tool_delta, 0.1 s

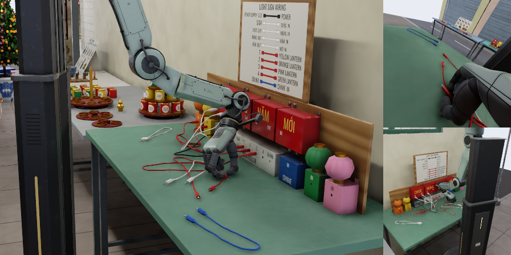R 118 546 1593, 16 97 -18, -74 0 -67, 9, tips 22 36 129, 23 76 130, 8 53 89, -13 48 80. Base. Camera 546, 0 23 97, 100 -2 0

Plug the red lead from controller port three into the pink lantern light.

R499500503500500500500i499500500m500500500r499500500
